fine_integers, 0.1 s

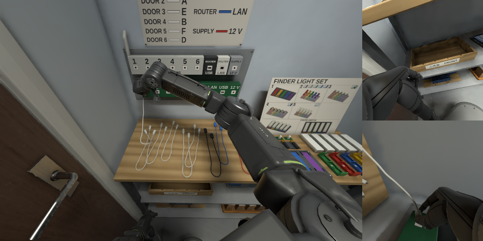R 707 -95 1036, 64 -30 -71, 42 91 0, 2, tips 13 29 104, 14 48 106, 5 38 53, -9 35 47, -18 35 43. L 265 16 661, -23 -32 -92, -97 13 20, 81, tips 13 10 103, 18 -89 104, 3 -90 105, -11 -90 102, -24 -88 86. Base. Head -24 40. Camera 130 -35 1327, 70 -31 -64, -41 -91 0
70690,-9520,103616,5119,23105,-2093,178,1289,2870,10418,1374,4832,10562,532,3784,5283,-871,3502,4727,-1813,3472,4327,26463,1648,66131,18406,-20308,1125,8060,1266,1029,10332,1774,-8901,10426,333,-8950,10525,-1054,-9013,10209,-2366,-8786,8575,0,0,0,-4203,6985

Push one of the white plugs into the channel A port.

71162,-9719,103581,4881,22096,-2339,0,1367,4046,10051,1542,3669,10147,530,3787,5277,-841,3475,4738,-1779,3477,4338,26465,1644,66132,18405,-20307,1124,8060,1262,1028,10332,1776,-8898,10428,330,-8947,10526,-1057,-9014,10208,-2367,-8784,8576,6,20,6,-4190,6989
